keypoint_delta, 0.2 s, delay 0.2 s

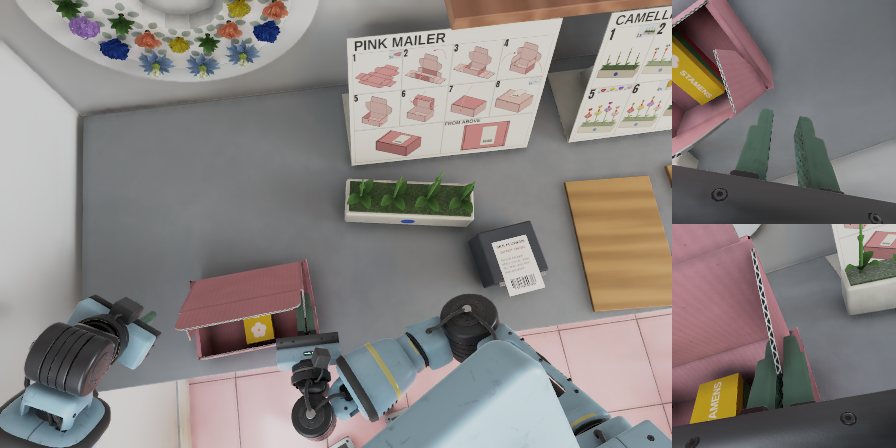R -57 888 98, -12 26 96, 99 5 11, 2. L -313 765 64, -2 94 33, -85 -19 49, 20. Base. Camera 1015, 0 96 27, 100 0 0

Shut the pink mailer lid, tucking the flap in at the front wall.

R500501501505500500496500499 L497479521501505489493505478 B500500500
